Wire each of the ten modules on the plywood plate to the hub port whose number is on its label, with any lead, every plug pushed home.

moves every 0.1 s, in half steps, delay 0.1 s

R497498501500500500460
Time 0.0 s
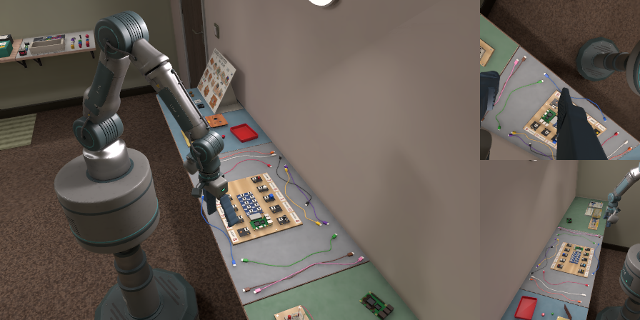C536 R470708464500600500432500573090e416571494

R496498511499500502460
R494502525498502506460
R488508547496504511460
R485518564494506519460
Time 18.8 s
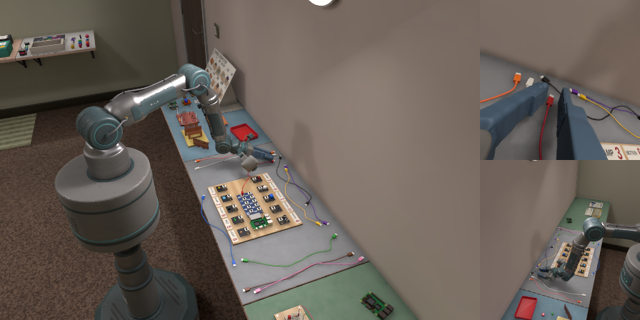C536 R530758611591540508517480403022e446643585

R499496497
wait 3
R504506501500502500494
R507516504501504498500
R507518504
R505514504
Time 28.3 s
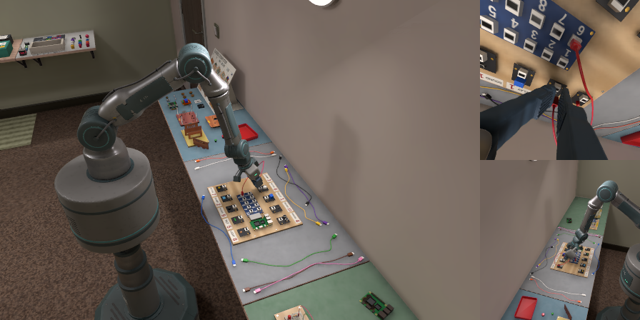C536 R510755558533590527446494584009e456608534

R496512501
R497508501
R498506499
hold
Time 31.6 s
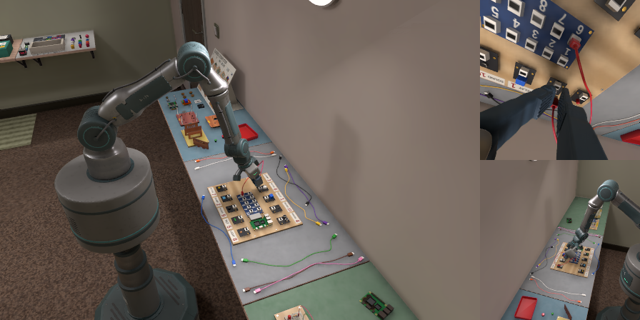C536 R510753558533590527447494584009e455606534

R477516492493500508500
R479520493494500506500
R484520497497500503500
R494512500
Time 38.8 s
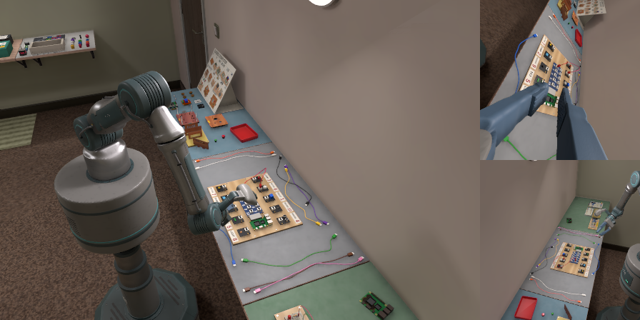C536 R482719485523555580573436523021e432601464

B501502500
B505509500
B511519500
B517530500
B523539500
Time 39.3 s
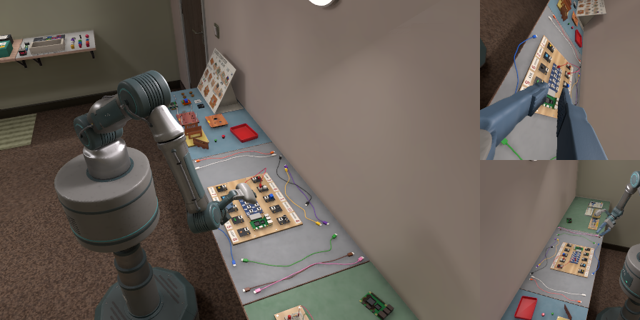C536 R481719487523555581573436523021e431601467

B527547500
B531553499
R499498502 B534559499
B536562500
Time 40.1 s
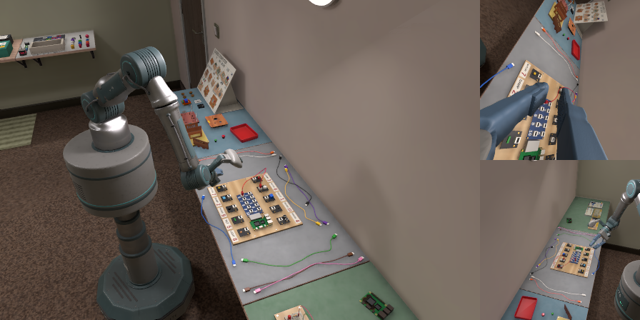C536 R470719536523555580573436523021e420601515

B528549500
B524541500
B519533500
B513523499
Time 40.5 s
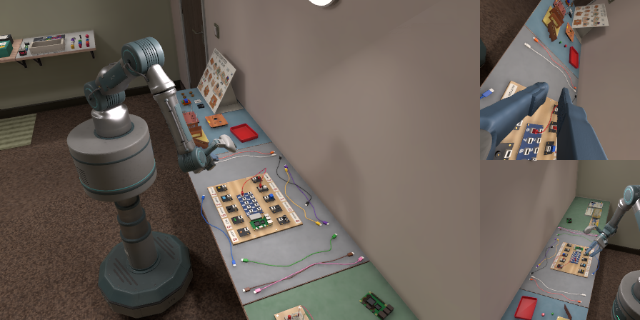C536 R465719559523555580573436523021e415601538

B507512500
hold
hold
hold
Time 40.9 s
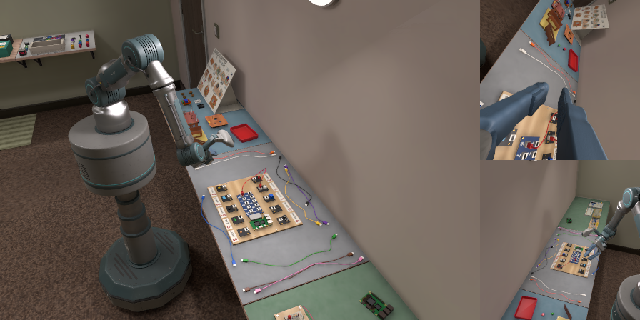C536 R463719566523555580573436523021e413601545

hold
hold
hold
hold
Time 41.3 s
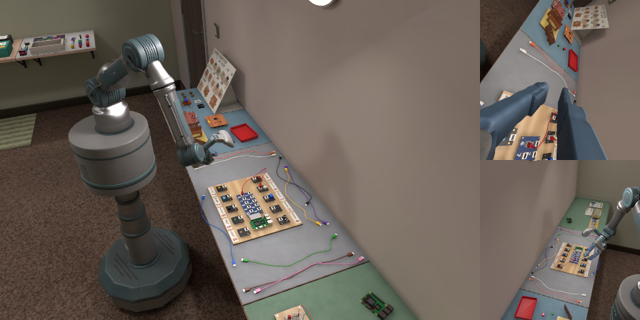C536 R464719566523555580573436523021e413601545

R493500496503502505500
R489506490505504510500
R479524480509506516500
R472542470514508522500
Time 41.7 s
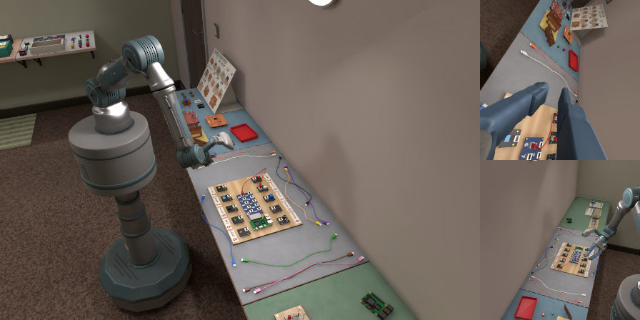C536 R462720564522554581576439520021e413602544

R467562461516510529500
R465576454517512531500
R467588455517512531500
R470592458517512531500
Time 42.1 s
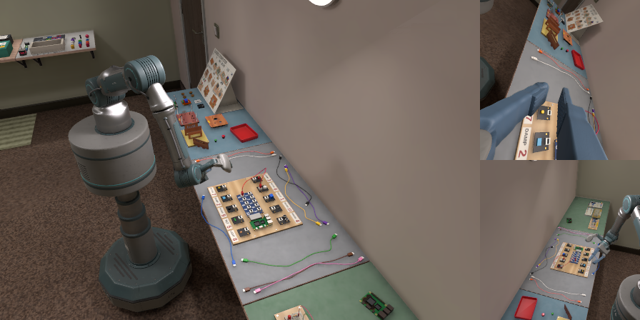C536 R456733556518549586588453508021e414615534

R475588466515510530500
R482580473514510528500
R489566484511508523500
R494554492507508517500
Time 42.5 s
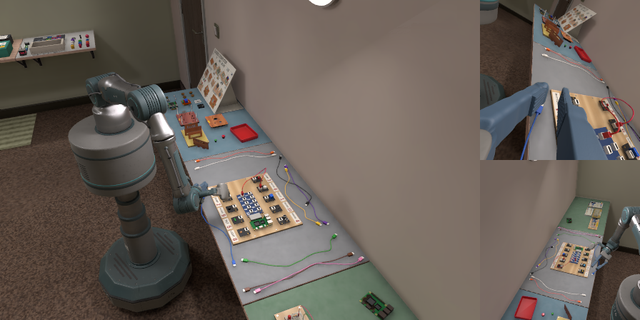C536 R452751549515542590596472497021e414637525

R496538499504504512500
R497524503504504508500
R499510504
hold
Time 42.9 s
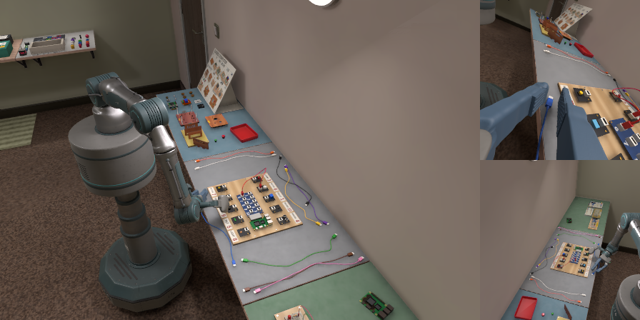C536 R452758549514539591598480493021e415648523

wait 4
R499498502
hold
hold
hold
R497508503500500500494
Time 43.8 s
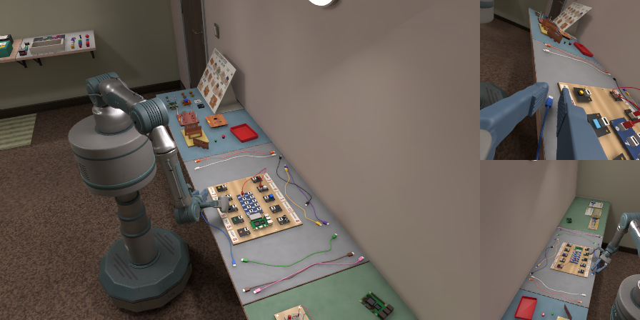C536 R452758549515540591598480493021e415648523

R496516507
R495520509
R496514505
R497510503
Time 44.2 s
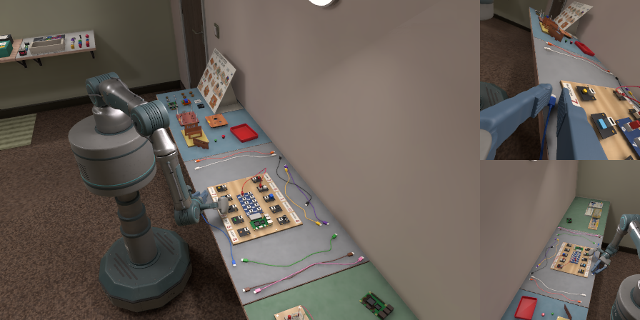C536 R452762550515539591598480493015e415650523

R497506503
hold
R499504502498500499492
hold
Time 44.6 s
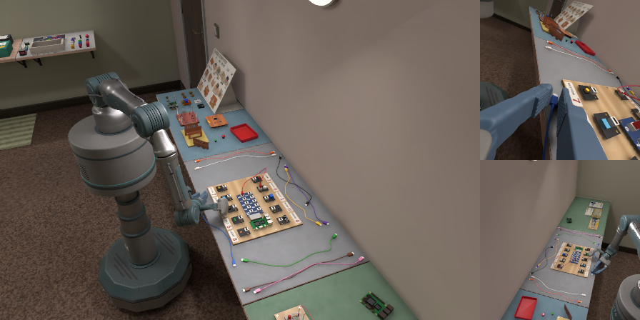C536 R451763550515539591598480493015e415652523

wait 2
R499500502
R499494502
R499486502
R499474496
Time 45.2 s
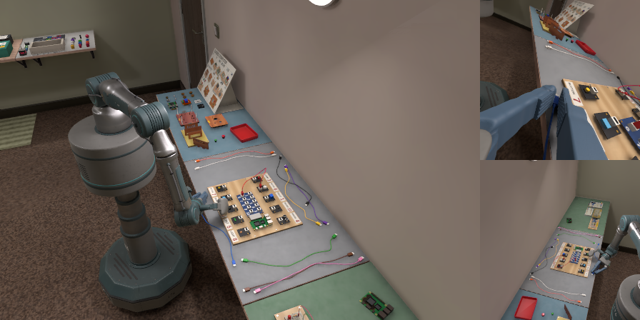C536 R451763550515540591598480493009e415652523

R498466489
R497474491
R497486497
hold
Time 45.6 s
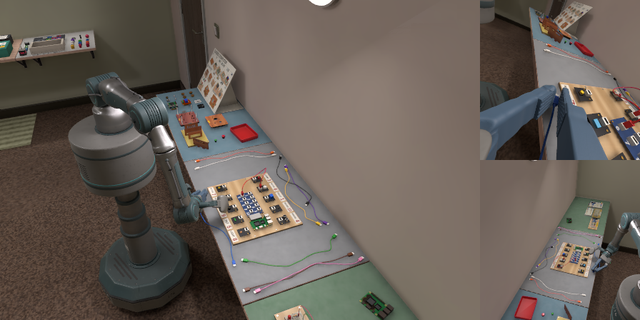C536 R451758548515540590598480493009e414647523

hold
hold
R497482497497504503500
R498464493491506508500
R503448491484510511500
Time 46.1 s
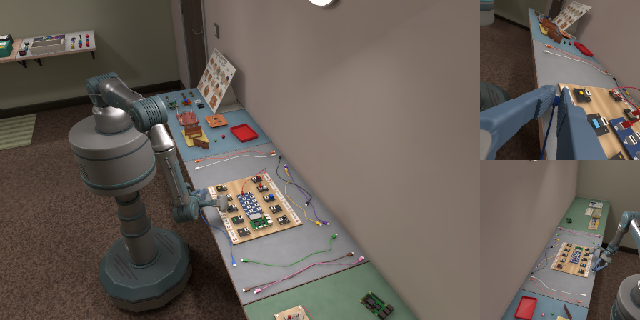C536 R451756548516541590598481492009e414646523

R510442491480512514500
R520438490477516518500
R527440490475518519500
R533446490472518520500
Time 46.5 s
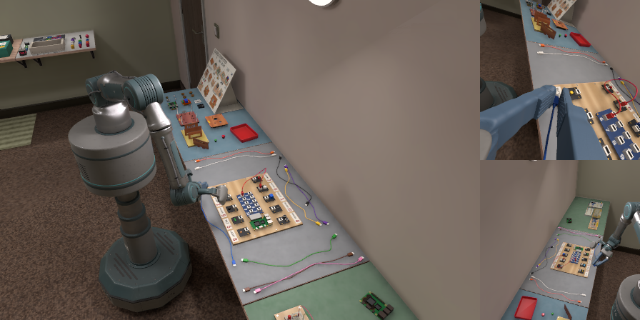C536 R454745546519555581598490484009e413628526

R537452491470518520500
R539460490470518521500
R539464492471518522500
R537470491472518520500
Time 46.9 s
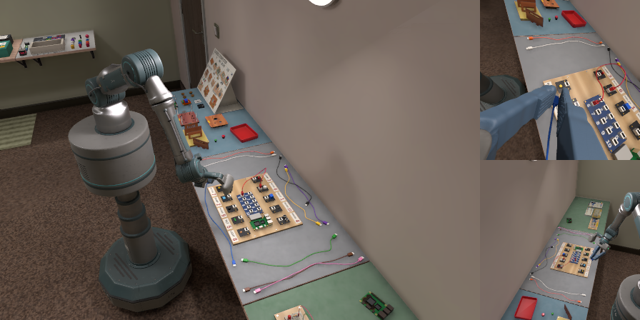C536 R462736544519573566596500473009e413611536

R535474491472518520500
R533480490470518520500
R532482492470518520500
R530486493470520520500
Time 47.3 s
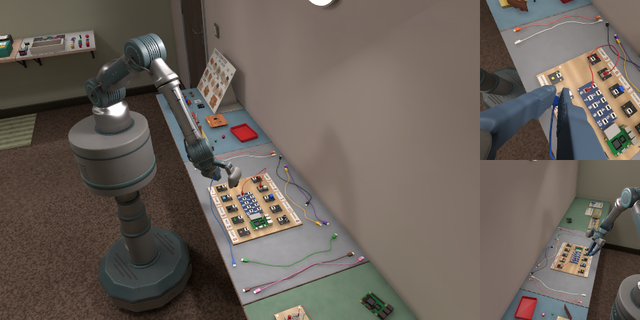C536 R469732542515587548591507460009e415601546

R528488492471520522500
R523492493471520522500
R523496495472518520500
R520500496470518520500
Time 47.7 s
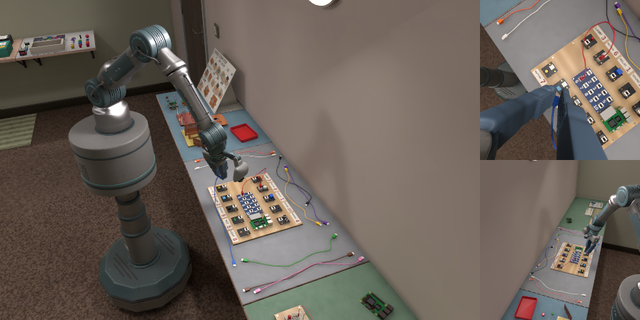C536 R475730541506596528584510446009e418597555

R518502496470518520500
R514506496470520521500
R513510500471520522500
R509516503472520520500
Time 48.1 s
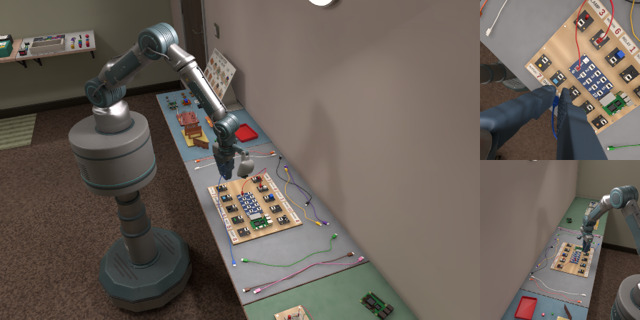C536 R479731540495599509574510434009e423598563

R509520505470518520500
R506528506470518520500
R507538511470520520500
R504550514473518518500
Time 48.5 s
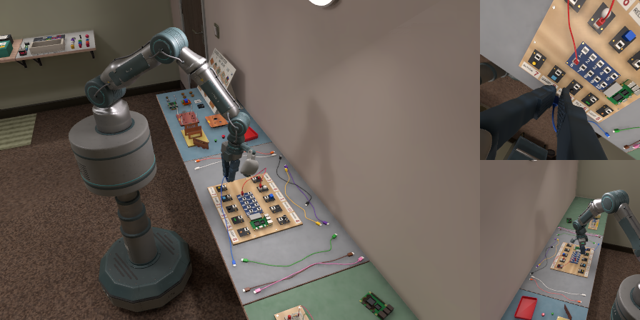C536 R481737541481598491564505424009e430603570

R501556515475516517500
R497556516480512514500
R496550513486510510500
R497538509492506506500
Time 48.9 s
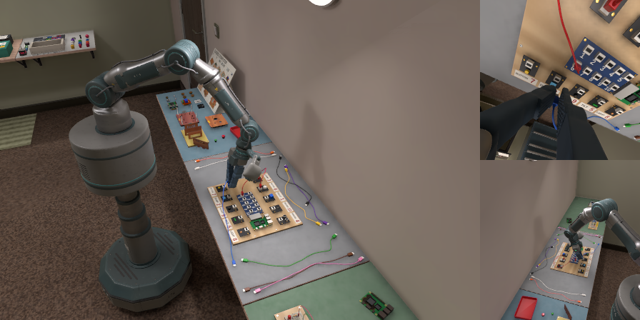C536 R482748544469592478556499417009e440616575

R496524505495504503500
R497510503
hold
R497498501500500500500
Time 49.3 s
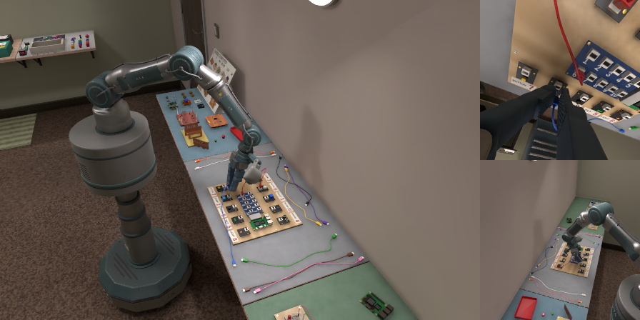C536 R482753545466591476553498416009e443622577

hold
hold
R496508499499500502500
R495518496497502501500
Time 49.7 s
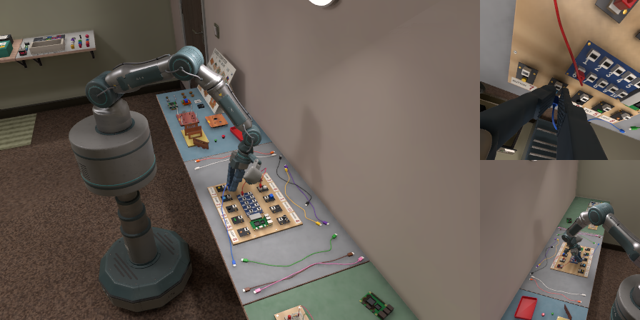C536 R482753545466591476553498415009e443623577

R496522499
R498516499
R497512501
R496508499
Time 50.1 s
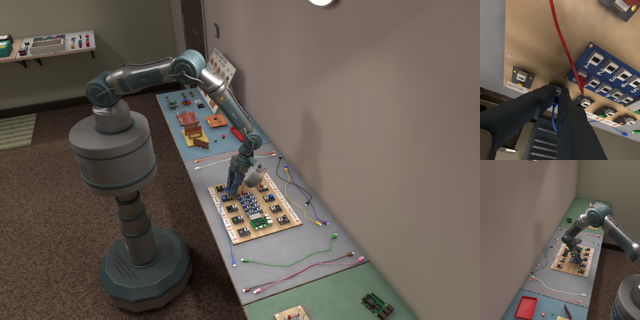C536 R482757545465590475553497415009e444626576

R497504501
R497502501
R496504499
R495506496
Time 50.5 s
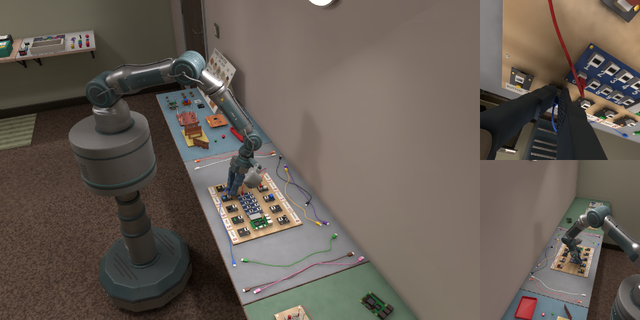C536 R482758545465590475553497415008e444627576

R492508497
R492514497500500500500
R492518499496500499500
R490524499492500497500
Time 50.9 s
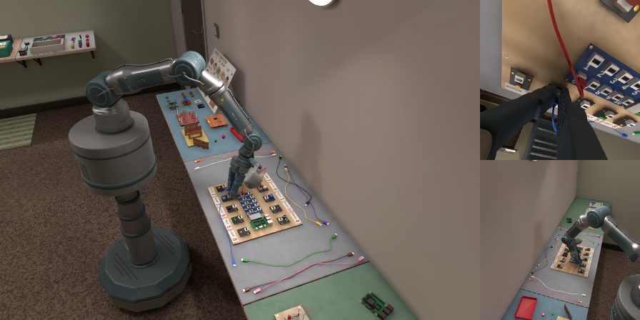C536 R482758545465590475553497415007e445628576

R487526500493500496500
R487530500
hold
hold
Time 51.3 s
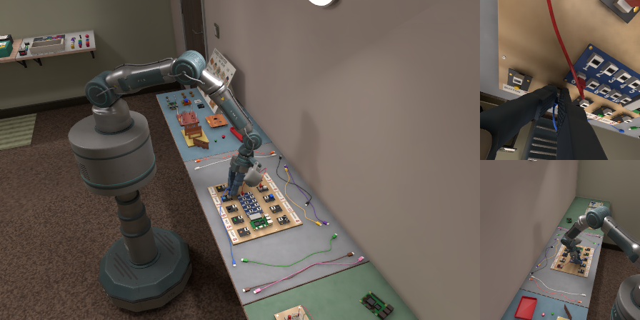C536 R482758545466589471553493416007e445628578

R485530499
hold
hold
R487518500506502500500
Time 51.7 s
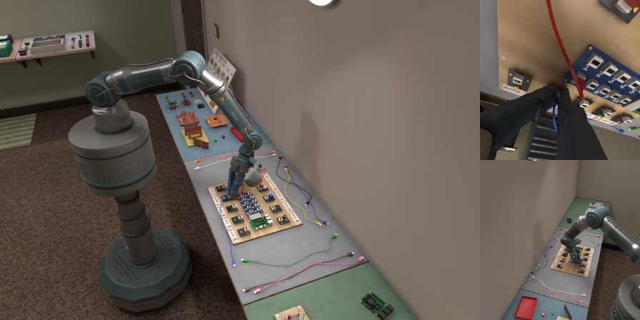C536 R482758545466589471553493416007e445628578

R491506501510502501500
R490502499
R488498498
R489498496
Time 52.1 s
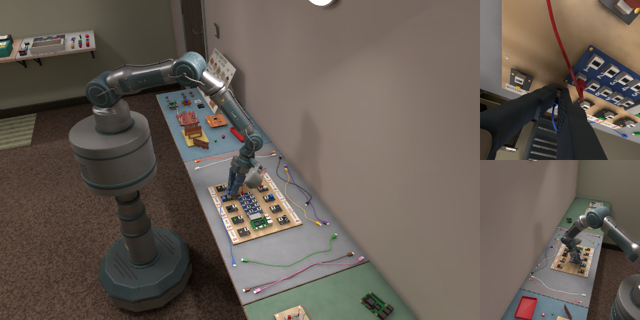C536 R482758545464590475553498415007e445629577

R491500495501500498500
R494500498501500498495
R496502501
R495506503500500500500
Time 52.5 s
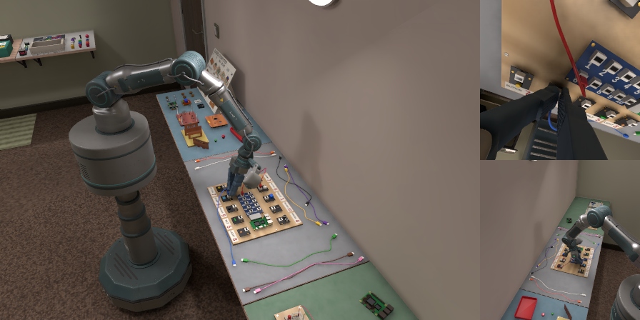C536 R481758544465590475553497415004e444627576

R496510501
R496512501496500499500
R496516501493500496500
R494514500493500496500
